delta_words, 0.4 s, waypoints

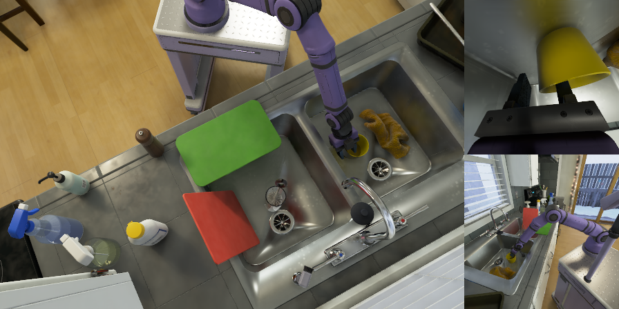R 374 1338 382, 31 84 -44, 89 -10 44, 44. Camera 1399, -5 96 27, 100 5 0

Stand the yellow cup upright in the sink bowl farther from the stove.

R left 4 up 20 away 5 tipaway 0
